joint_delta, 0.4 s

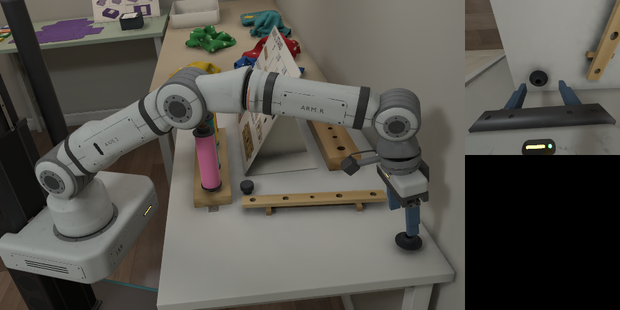R joints 1 54 43 4 74 -24, 814 4 71, 15 6 -99, -39 92 0, 66. Torso joints 332. Camera 734 -673 623, -30 80 -53, 95 29 -9

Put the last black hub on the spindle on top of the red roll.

R504531450502514496500
